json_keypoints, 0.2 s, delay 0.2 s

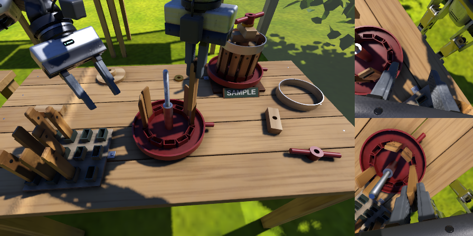R 427 -61 261, -1 -1 -100, -49 -87 1, 11. L 390 135 231, -40 -43 -81, -72 69 -1, 48. Base. Head -3 49. Camera 118 -5 466, 65 -4 -76, -6 -100 0
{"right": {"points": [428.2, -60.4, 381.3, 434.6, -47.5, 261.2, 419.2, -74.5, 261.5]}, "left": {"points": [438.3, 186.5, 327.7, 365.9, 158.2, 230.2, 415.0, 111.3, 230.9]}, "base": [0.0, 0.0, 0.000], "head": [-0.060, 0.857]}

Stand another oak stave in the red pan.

{"right": {"points": [428.7, -60.4, 298.7, 432.6, -52.1, 178.6, 422.7, -69.6, 178.8]}, "left": {"points": [438.3, 186.5, 327.4, 365.8, 158.2, 229.9, 415.0, 111.4, 230.7]}, "base": [0.2, 0.0, 0.000], "head": [-0.062, 0.856]}
